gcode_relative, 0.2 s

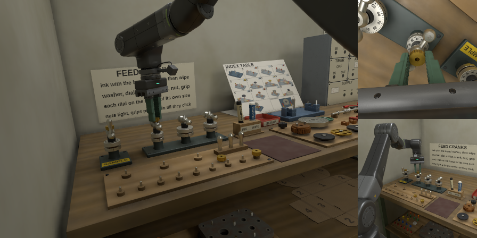R 712 254 980, 0 0 -100, -63 78 0, 24. Camera 19 415 1129, 92 -32 -22, -35 -93 -8

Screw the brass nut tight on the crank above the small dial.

G91 G1 X0.8 Y-0.5 Z0.1 A0.0 B0.0 C0.0 S38.9
